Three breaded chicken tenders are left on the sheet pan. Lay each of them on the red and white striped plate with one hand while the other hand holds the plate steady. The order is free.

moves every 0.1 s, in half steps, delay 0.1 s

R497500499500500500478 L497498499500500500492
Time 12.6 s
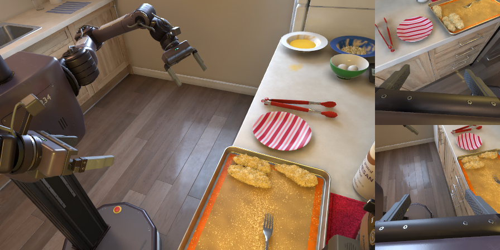C543 R439601342541568561583499444110e358591259 L493633458550565443419512442110e386608508

R504502500 L504498495500498500500
R514506501502502499460 L516496488500492500484
R535516505502508499460 L536496474498484501500
R560528507502512499460 L558496461497476502492
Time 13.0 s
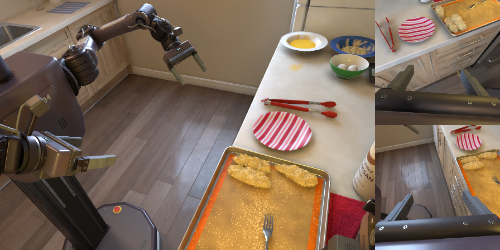C543 R441602342542568561583499444099e359591259 L495633457552565444421512440094e388608509

R582538510503514498460 L579494449498466504500e581494508
R599544511502516496460 L591494442498460504492e609486503
R604548511502518496466 L597490436497458502500e618476495
R604548511504520495460 L597490436497456502492e633470482
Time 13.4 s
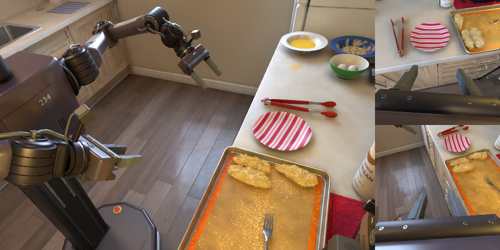C543 R461611345549566557576499435035e371593261 L515633445563566459440508421078e405606510

R602546512504520495473 L595490437497456502500
R602546512504520495500 L593492438495456503500
R597542510504518495500 L596488439497456502500
R586540508502516496500 L595490437498458504500
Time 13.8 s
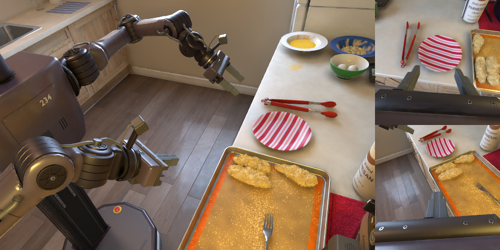C543 R484622348558563551566500425000e386597266 L536631432572566478468503405070e434599503

R563528505502512496500 L587490439497460502500
R539516503501508497500 L576492448497462502500e596474399
R517506502501506497500 L556492460498472501500
L534490475500482500500
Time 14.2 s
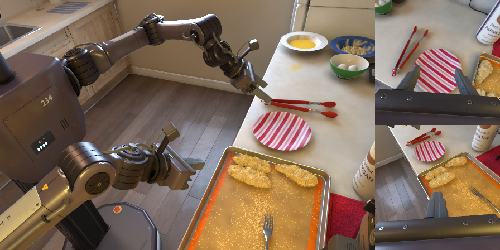C543 R497628349563562547560500420000e395600271 L556630419573568497496500400070e459594483

R496498500 L514494489500490500500
hold
L498498501
L497498499500500500500
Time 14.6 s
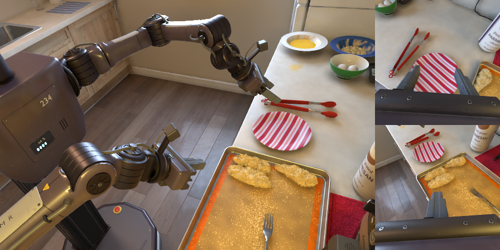C543 R497628349564561546559500419000e396600271 L559629417573568502503500400070e465592476

hold
hold
hold
R494496497 L495494499
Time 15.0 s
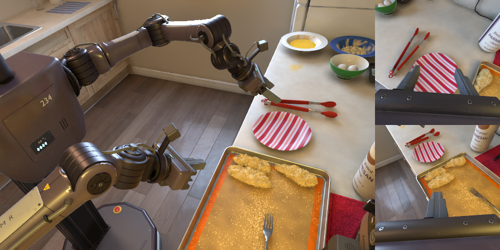C543 R498628349564561546559500419000e396600271 L559630417573568502503500400070e465592475

hold
hold
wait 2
R497506499 L496504498
R497518499e503514501 L496518498e503518494
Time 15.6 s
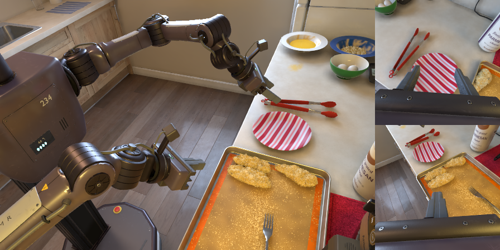C543 R497627349564561546559500419000e395600271 L559629417573568502503500400070e465592475

R497534499e503532501 L497532499e503536494
R497544499e504546502 L497544499e501548495
R497550499e503552501 L497552499e502550496
R497552499e501552502 L496552500e502550496
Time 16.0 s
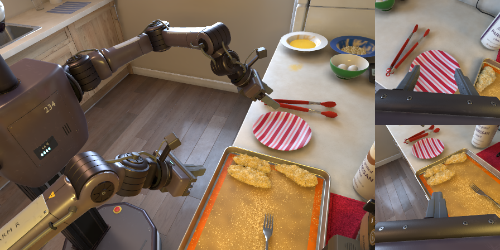C543 R497635349564561546559500419000e395606271 L559636417573568502503500400070e465599475

R496546498e503548501 L496546500e504546495
R495544499e503546501 L496542498e504546495
R496534500e504538502 L496534498e503538494
R497536499e504538502 L497534499e503538494
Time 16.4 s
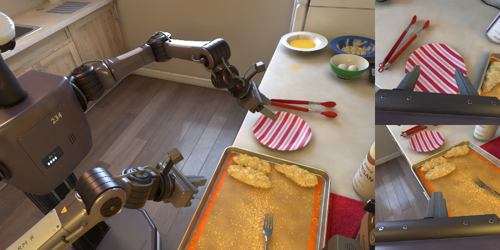C543 R497646349564561546559500419000e395617271 L559648417573568502503500400070e465610476

R497536499e504540502 L497532499e503542494
R497526499e504534502 L497524499e505536492
Re504516502 L497508499
hold
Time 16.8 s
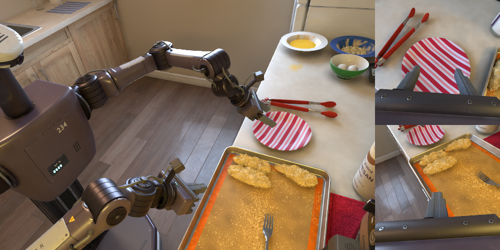C543 R497653349564561546559500419000e395625271 L559655417573568502503500400070e465618475

R495498499500500500500
R497500499
hold
L497500499
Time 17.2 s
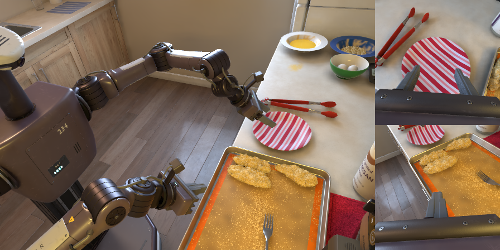C543 R497653349564561546559500419000e395625271 L559655417573568502503500400070e465618475

L497508499
L497518499
L497534499
L497546499500502500500
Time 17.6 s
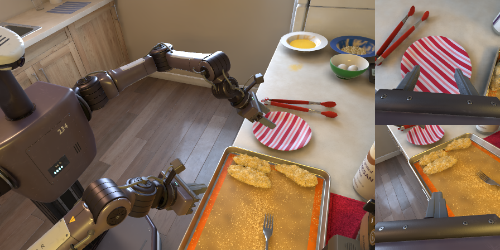C543 R497653349564562546559500419000e395625271 L559657417573568502503500400070e465619476

L498546501
L497536502
L496528500
L497524499
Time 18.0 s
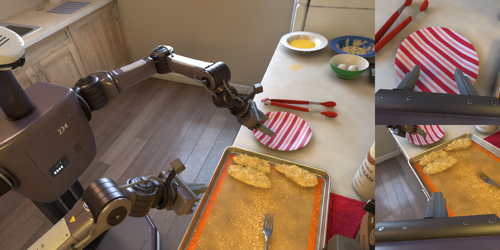C543 R497653349564562546559500419000e395625271 L559667417573568501502500400070e464622477

L497520499
L496516500
L490508499
L483504498
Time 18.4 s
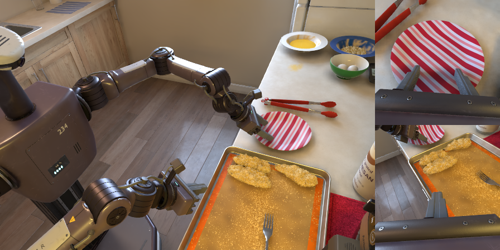C543 R497653349564562546559500419000e395625271 L559671417573568501502500400070e464624478

L468504500
L453504500
L442504500
L437502500
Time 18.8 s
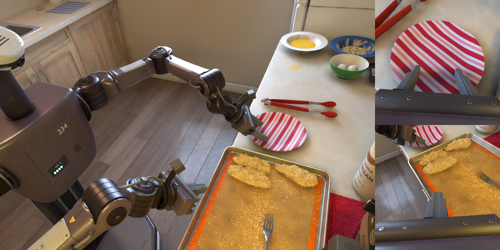C543 R497653349564562546559500419000e395625271 L553672417574568501502500400069e462624480

L440502501
L449504500
L461504500
L474504499
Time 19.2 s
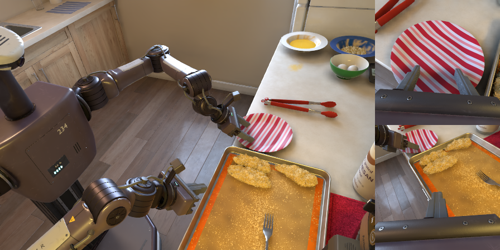C543 R497653349564561547559500419000e395625271 L541672417574568501502500400069e459624484

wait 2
L496504500
hold
L496500500
L496490500
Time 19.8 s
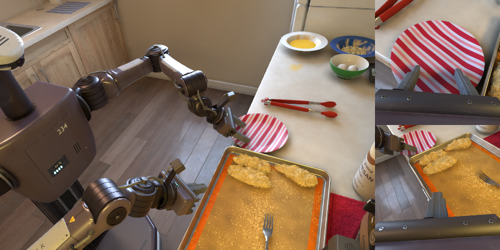C543 R497653349564562546559500419000e395625271 L538672417574568501502500400069e458624485

L496472500e503484494
L497442499
R495498499 L495420491500502500500
L488422463500510500500e515468477
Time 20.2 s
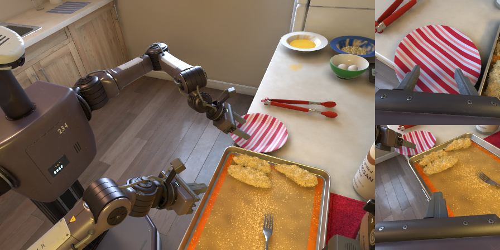C543 R497653349564562546559500419000e395625271 L538666417573568501502500400070e459622484

L481440432499520498500e516456472
L476466408501528497500e518466468
L472490393501532497503
L470502390499532498500
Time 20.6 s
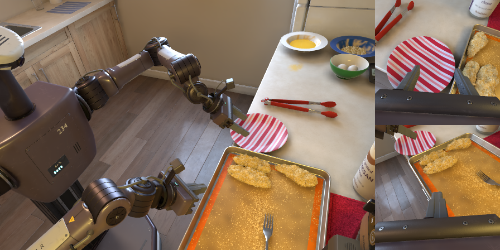C543 R497653349564562546559500419000e395625271 L536653407573568493491500400070e462614479

L468502391499532498500
L470500397499532498500
L473500407499528498500
L479500433499520498500e513492471
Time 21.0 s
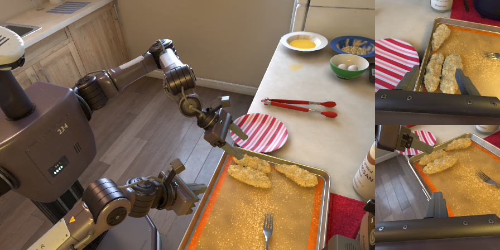C543 R497653349564562546559500419000e395625271 L530654383570567476467500406073e467614471

L486498460500514500500e508494482
L493496483
L497498495
hold
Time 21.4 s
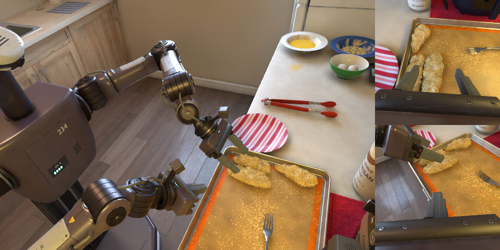C543 R497653349564561547559500419000e395625271 L526654370567567466455500411073e469613467

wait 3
L497500502
L498500504
hold
hold
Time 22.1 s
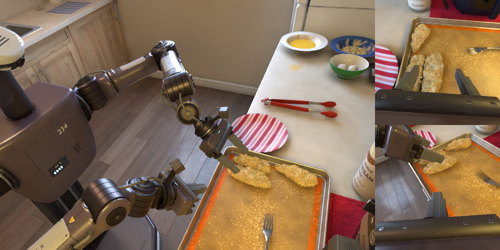C543 R497653349564561546559500419000e395625271 L526654370566567466455500411073e469613467

hold
L504508495
L512520493
L522536490
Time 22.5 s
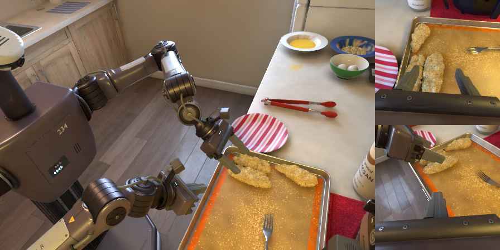C543 R497653349564561546559500419000e395625271 L527656370566567466455500411073e469613467

L528546488
L522546490
L510538494
L502530496
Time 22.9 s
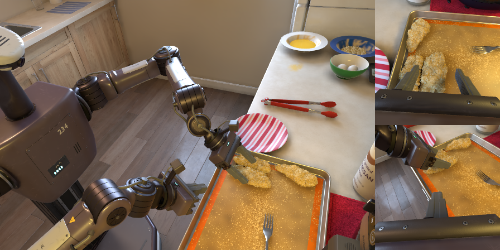C543 R497653349564562546559500419000e395625271 L533665368566567466455500411073e470617465

L499524498
L496514493
L493504488
L491500484
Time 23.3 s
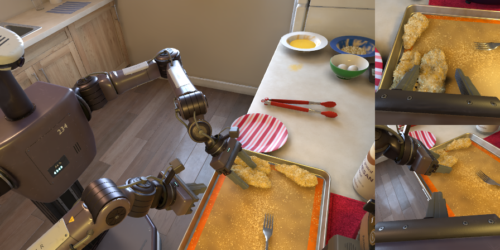C543 R497653349564561546559500419000e395625271 L533670366567566466455500411073e471619464

L490498487
L495498499
L501500509
L502506508
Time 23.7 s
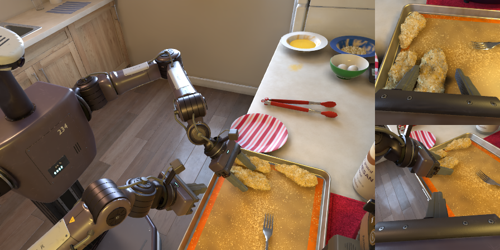C543 R497653349564561547559500419000e395625271 L532670365567567466455500411073e472619462

L500510504
hold
hold
hold
L498500501500500500468
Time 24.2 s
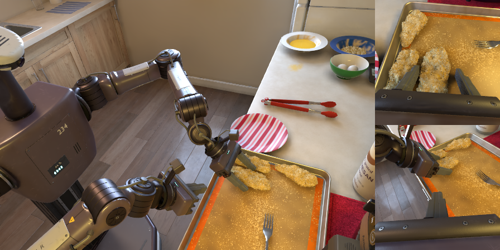C543 R497653349564561546559500419000e395625271 L533671366567567466455500411072e471620464

hold
hold
hold
hold
hold
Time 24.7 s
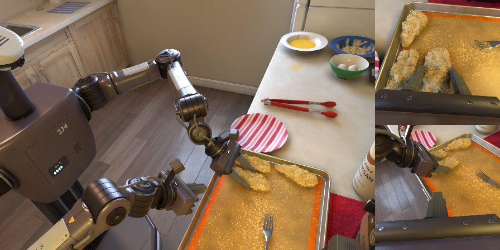C543 R497653349564561546559500419000e395625271 L533671366567566466455500411045e471620464

hold
hold
L497494499
L497484499
L497466499e500484496
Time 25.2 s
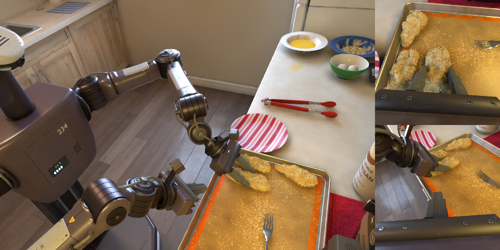C543 R497653349564562547559500419000e395625271 L533671366566567466454500411042e471620464

L497448499e500478493
L497446499e499476494
L497458499e500484493
L497474499
